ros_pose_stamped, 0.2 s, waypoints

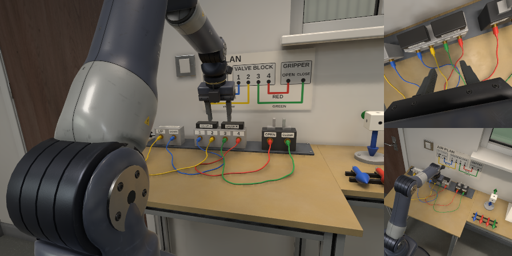R 634 -32 147, 30 0 -95, -2 -100 0, 54. Camera -122 -190 318, 91 31 -25, 31 -95 -6
pose: {position: {x: 0.6340, y: -0.0319, z: 0.1470}, orientation: {x: 0.988, y: -0.009, z: 0.153, w: 0.000}}
gripper: {position: 0.0544}

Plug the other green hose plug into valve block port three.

pose: {position: {x: 0.5952, y: -0.0303, z: 0.1851}, orientation: {x: 0.984, y: -0.004, z: 0.180, w: 0.000}}
gripper: {position: 0.0664}
